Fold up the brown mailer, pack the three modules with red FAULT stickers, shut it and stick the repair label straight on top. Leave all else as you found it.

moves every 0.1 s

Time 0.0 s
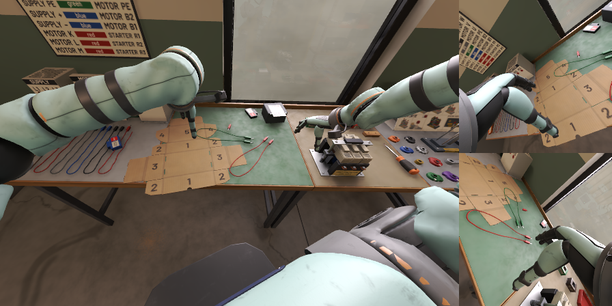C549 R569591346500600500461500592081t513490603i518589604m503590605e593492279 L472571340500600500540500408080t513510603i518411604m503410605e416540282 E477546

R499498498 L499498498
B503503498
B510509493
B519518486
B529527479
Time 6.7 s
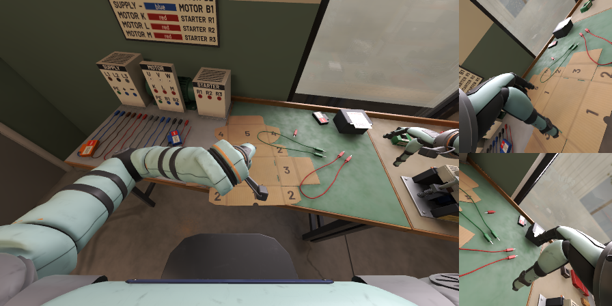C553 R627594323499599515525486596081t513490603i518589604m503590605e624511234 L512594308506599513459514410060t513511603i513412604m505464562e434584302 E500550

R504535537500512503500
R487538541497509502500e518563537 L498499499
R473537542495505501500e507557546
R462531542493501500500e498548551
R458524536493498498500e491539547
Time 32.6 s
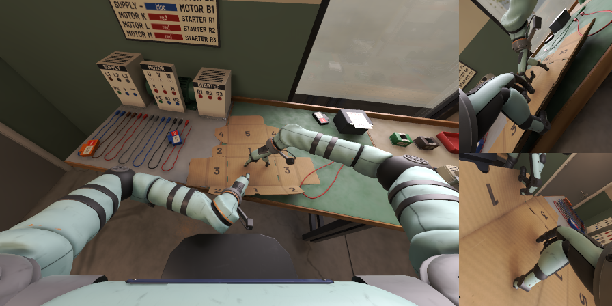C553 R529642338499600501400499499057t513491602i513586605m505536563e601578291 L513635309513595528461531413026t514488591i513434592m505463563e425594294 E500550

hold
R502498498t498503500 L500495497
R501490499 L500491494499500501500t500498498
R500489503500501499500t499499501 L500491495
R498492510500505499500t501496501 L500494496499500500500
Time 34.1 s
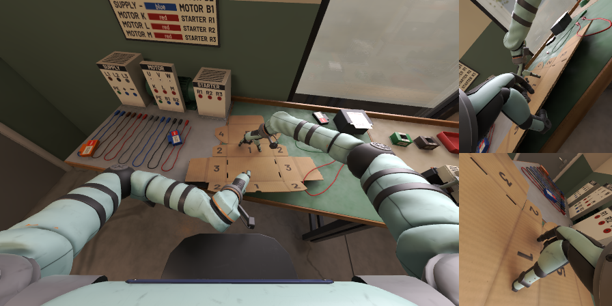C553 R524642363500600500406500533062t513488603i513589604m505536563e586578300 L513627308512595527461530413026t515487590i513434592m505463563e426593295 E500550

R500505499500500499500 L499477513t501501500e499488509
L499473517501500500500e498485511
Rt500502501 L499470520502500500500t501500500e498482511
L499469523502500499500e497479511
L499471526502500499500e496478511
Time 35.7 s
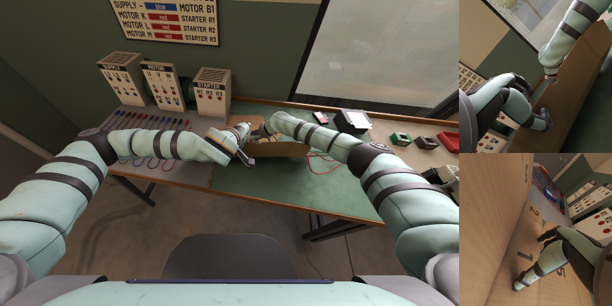C553 R524642363500600500406500533062t513489603i512589603m505536563e586578300 L512599336515593533462536415026t518487590i513434592m505463563e422571306 E500550

Ri501489503 Lt498499499
Ri502487503 Lt497499499
Ri502486503
Lt497499499
Rt500505502 Lt497499499
Ri502487503
Rt500506502
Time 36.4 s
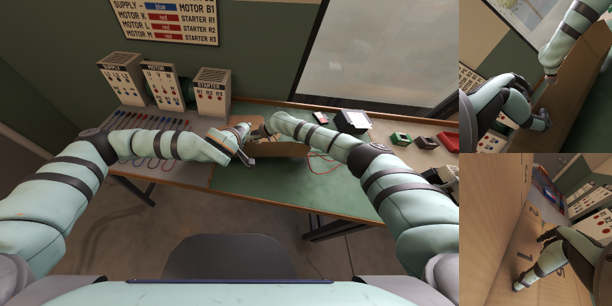C553 R523642363500600501406499533061t513488603i513587604m505536563e586578300 L512599336515593533462536415026t517487590i513434592m505463563e422571306 E500550

Ri502487503
hold
Rt499506502
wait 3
Rt499507502
hold
L499502496
L499507487
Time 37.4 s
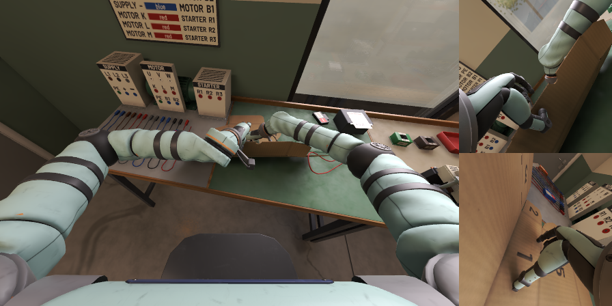C553 R524642363500600500406499533060t513489603i513587604m505536563e586578300 L512599336515593533462536415025t516487590i513434592m505463563e422572306 E500550

L499513478499501501500t499500500
R501505499499500499500 L500516473498501501500
L500517472497500501500t500501500e504515494
L500519473497500501500e504515494
L501522474498501501500t501501500e504518492
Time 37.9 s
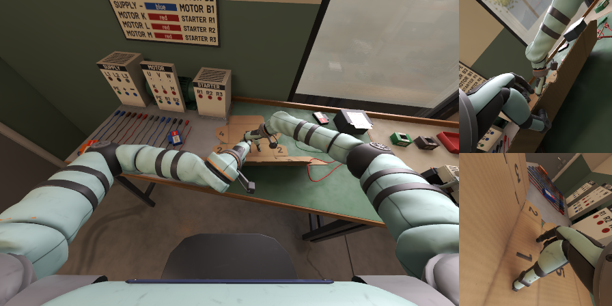C553 R524642363499600500406499534060t513489603i514586604m505536563e586578300 L512608322514595529461532414025t515487590i513434592m505463563e423580303 E500550

R502505499500500498500t499507502 L501525474498500502500e504520491
L500525477498500501500
R502503498i500488503 L500524481t499500500
R501496498499499499500 L500522485499500501500
R501484496499497499500i499488502 L500522487
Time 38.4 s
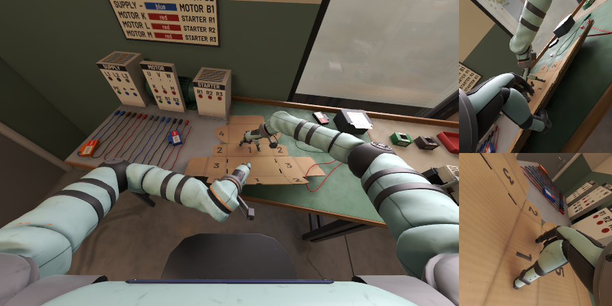C553 R524641363500600500406500534053t512493604i514580606m505536563e586577300 L512622310512596527460530413026t515487590i513434592m505463563e425590297 E500550

R500474494500495499500t500501500 L500522488e500509494
R500473492500494499500t501496499i499509498 L500520488t499500501e500507495
R502481484500492500500t501494498i500514497 L500519489e500507494
R506491470500489500500i500513497 L500517491t499500500e500506495
R510498459499487500500i500507498 L500515493t499500500e500504497
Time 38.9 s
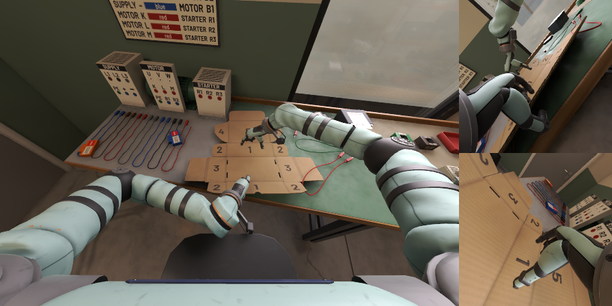C553 R525631355501600501402501520058t513491604i513586605m505536563e594572298 L512634305512596527460529413026t514487591i513434592m505463563e426596292 E500550

R512502456499486500500 L500511496
R510506462499488500500 L500507498
R505514476499492500500 L499505499500500499500
R501521487500495500500 L499503500501500499500
R499524492500496500500
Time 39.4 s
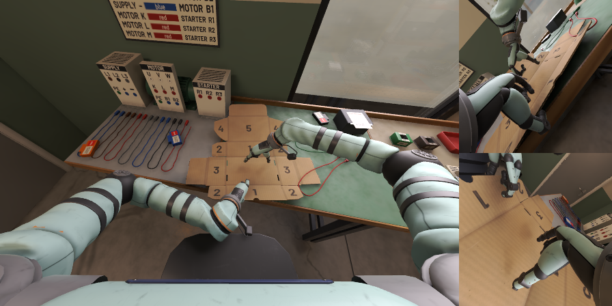C553 R529638339501600500400501502060t513490603i513589604m505536563e602575291 L512638304513595527460530413026t513487591i513434592m505463563e425597292 E500550

R498520494e494510499 L499498501501501499500
R499511497 L499493504501502499500
L500488507502503499500
L500485510502505500500
R500505499 L501484513502506502500t500499499
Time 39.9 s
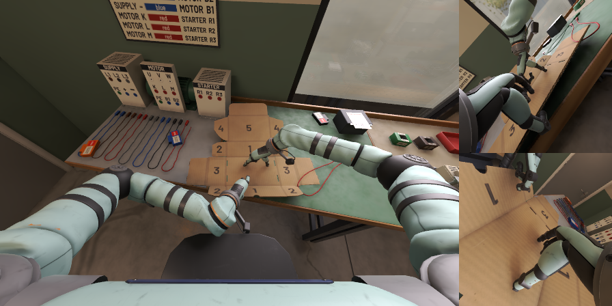C553 R529643339500600501400500500061t512489603i512589603m505536563e601578292 L512635308515594529456533416027t514488591i513434592m505463563e424593295 E500550

L501484516503507503500t499498499e499477517
L501485518505509505500e500473518
L502487519508512506500t499498499e500471516
Rt502501500i502500500 L503491519510514507500t499498499e500469515
L502495519511517507500t499497499e500468514
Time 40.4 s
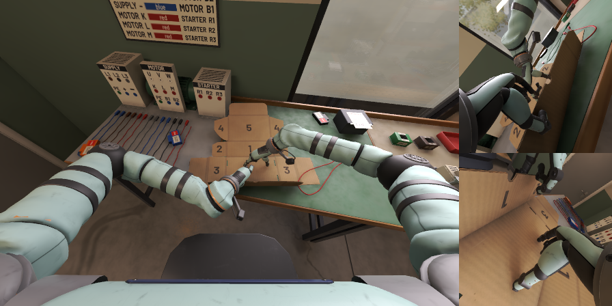C553 R529642339500600501400500500061t512489603i512589603m505536563e601578291 L514628317512592538438537431026t515488591i513434592m505463563e423579304 E500550

Rt502502500 L503498518511519507500e499469513
Ri502499500 L503501518511520507500t498497499e500470511
Rt502503501i502497501 L502503517510520507500
Rt502505501i502496501 L501505515509518506500
Rt502506501i501494502 L500506512507514504500t497499500
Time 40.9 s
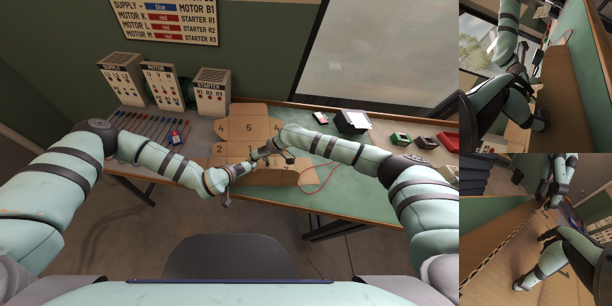C553 R529642339500600500400500500062t513489602i513590603m505536563e601578291 L515629326517585550414538465024t515486590i513434592m505463563e424565308 E500550

Rt502507502i501492503 L500507509505511504500
Ri501490503 L500507508504508504500t497500500
Ri502488503 L500506506503506504500
Rt502506501i502487503 L500504505502504503500t497501500
Rt502505501i502486503
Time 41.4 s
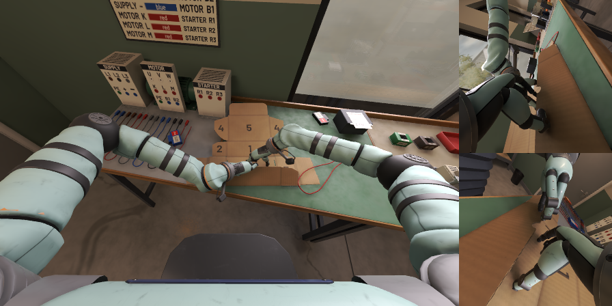C553 R529642339500600501400500500060t513489602i512588604m505536563e601578292 L516632329519583553408534480024t514485590i513434592m505463563e425562310 E500550

Ri502486504
Rt502505501 L499502504t498502501
L499502504500501500500
hold
Lt497502501
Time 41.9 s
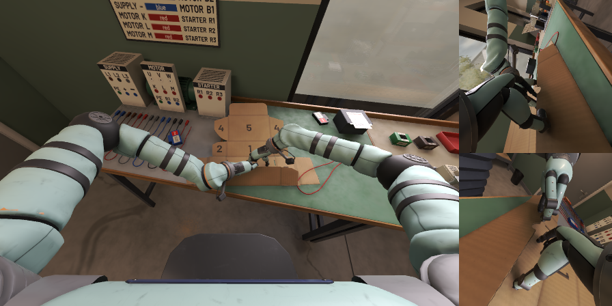C553 R529642339500600501400500500058t513490603i512586605m505536563e601578292 L516632329519583553408533481024t514486590i513434592m505463563e425562310 E500550

Rt502504501i503487502 Lt496503501
hold
L499499501498498498500
L499494496493493495500t496503500e496501499
L498488492488489493500t496504500
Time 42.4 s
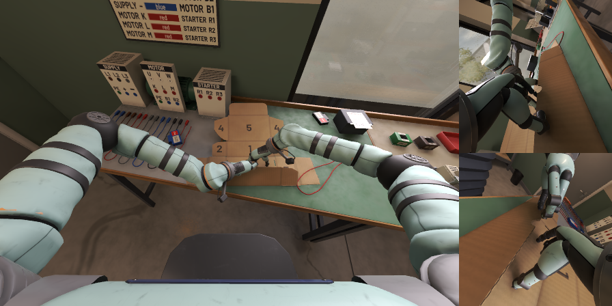C553 R529642339499600500400499500058t514490603i514586604m505536563e601578291 L516631327519586548411535471025t512487591i513434592m505463563e425562309 E500550

L497484491485488492500
L493479494482487493500t498505501i499497500
Rt500504500i501488503 L486474499480487494500t499505501e484474500
L480471502478487494500t498506501i499495502
L475472505477487494500t502503502i500496502
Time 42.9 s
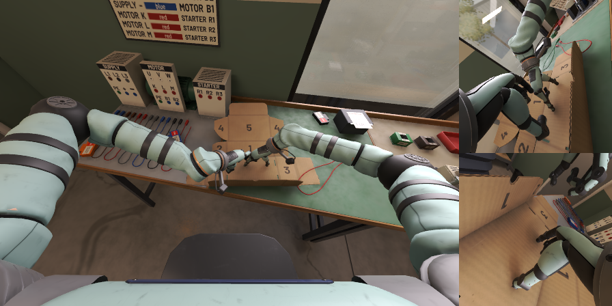C553 R529642338500600500400500500058t514491602i514587605m505536563e601578291 L508618325521596519427528438034t509494592i513431593m505463563e417552308 E500550

R501502498t500503500 L472479510478486493500t503502503i500495504
R501496497t499503500i500487502 L472489516480486492500t503501503
R501492495 L470497528483486490500t502503505i500495505
R501490493501499499500t499497501 L466501540485485487500t501502504
R499491488505499499500i499508499 L463502551486483484500t500503505i500495506
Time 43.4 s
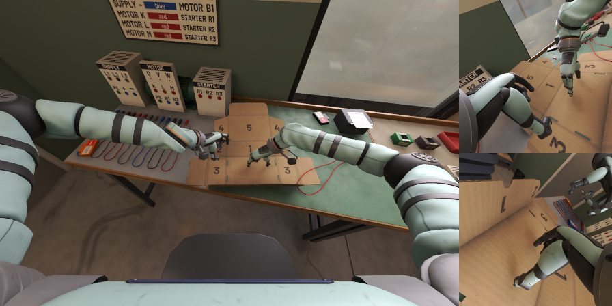C554 R529639336501600501400501500050t513493603i514574607m505536563e603576290 L494615336537593495449515415041t513497597i513424598m505463563e402544301 E500550

R499495480510500500500i499513498 L461503559488483482500t500502504
R499498473514500500500t500499500i499513498 L462505560489484481500t500503504i500497505
R498499468517500500500i500507498 L466505558491484481500t500504505i500498504
R498499470516500501500i500503499 L473506551494485483500i500497503
R498499476513500501500 L481507539495487485500t501504502i500498501
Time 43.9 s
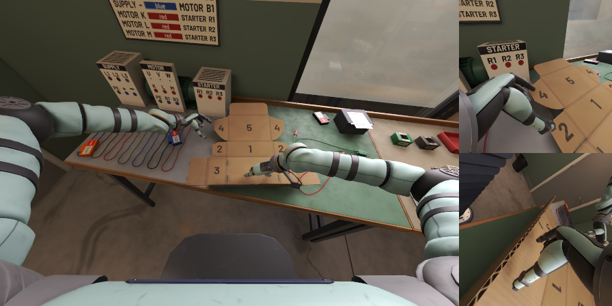C554 R528638322501596529400500500060t513490603i513587604m505536563e613576280 L475617370570571494484508402050t513503604i512417605m505463563e402548301 E500550

R499500485509500500500 L488511529497489486500t500504501i500497500
R499502495 L492518521498491487500
R499506501 L495525515499492488500t500504499i501496499e510543498
R500510503 L497529512499492489500
R500510503 L498529509499493490500t500504499i500496499
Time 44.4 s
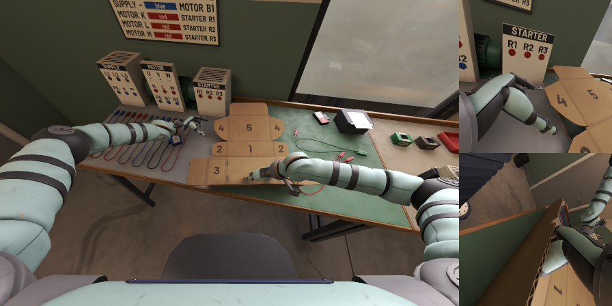C554 R528642321501594534400501500060t513490603i513589604m505536563e614580276 L471628381585552504501506400057t513508604i513413604m505463563e407565301 E500550

R500508502 L500524505500494493500
R501507502 L501516503500496495500
L501507501500498498500
hold
hold
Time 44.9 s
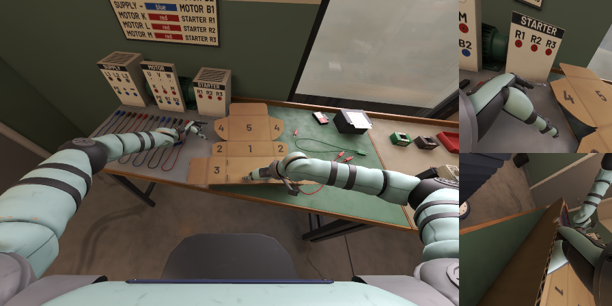C553 R528642322500594534400500500062t512488603i512589604m505536563e613581278 L471634384588547508506506400061t513511603i513411604m505463563e413575302 E500550

hold
Rt502502501i502500501
hold
L501500501
Ri503499501
Rt502503501
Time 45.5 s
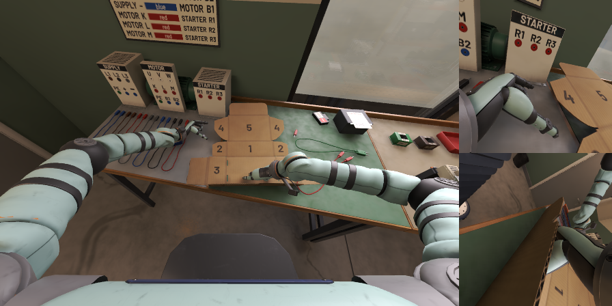C553 R528642322500594534400500500062t512488603i512590603m505536563e613581278 L471634384588547508506506400061t513511603i513411604m505463563e413575302 E500550

Ri503498501
hold
L500500500501500500500
Rt502504501i503497501 L503506500504502500500
L507511500507504501500
